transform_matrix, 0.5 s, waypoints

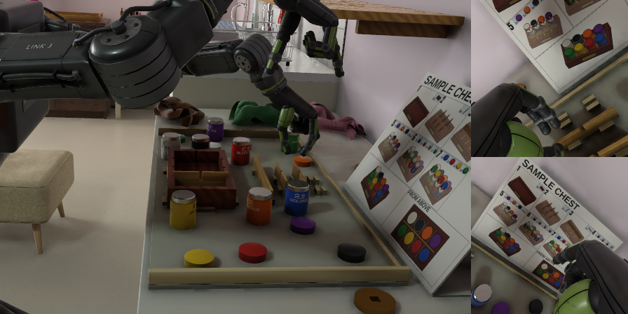R 580 -182 1072, 0 0 -100, 100 0 0, 72, tips 15 -12 123, 15 105 124, 6 43 75, -10 40 66, -21 39 60. L 632 24 866, -1 -1 -100, -100 1 1, 17, tips 15 -31 125, 24 -62 126, 7 -63 125, -10 -41 66, -22 -39 59. Base. Camera 347 -1031 1208, 14 94 -32, 99 -12 6
right matrix: 0.000 1.000 -0.002 0.580 1.000 0.000 0.000 -0.182 0.000 -0.002 -1.000 1.072; gripper: 0.072; thumb: 0.015 -0.012 0.123; index: 0.015 0.105 0.124; middle: 0.006 0.043 0.075; ring: -0.010 0.040 0.066; little: -0.021 0.039 0.060
left matrix: -0.009 -1.000 -0.007 0.632 -1.000 0.009 -0.010 0.024 0.010 0.007 -1.000 0.866; gripper: 0.017; thumb: 0.015 -0.031 0.125; index: 0.024 -0.062 0.126; middle: 0.007 -0.063 0.125; ring: -0.010 -0.041 0.066; little: -0.022 -0.039 0.059
base: 0.000 0.000 0.000

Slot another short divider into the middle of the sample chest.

right matrix: 0.000 1.000 -0.003 0.580 1.000 0.000 0.000 -0.182 0.000 -0.003 -1.000 1.072; index: 0.015 0.106 0.124; middle: 0.006 0.044 0.075
left matrix: -0.004 -1.000 -0.007 0.637 -1.000 0.004 0.002 0.017 -0.002 0.007 -1.000 0.829; index: 0.024 -0.063 0.126; middle: 0.007 -0.064 0.125; little: -0.021 -0.039 0.059
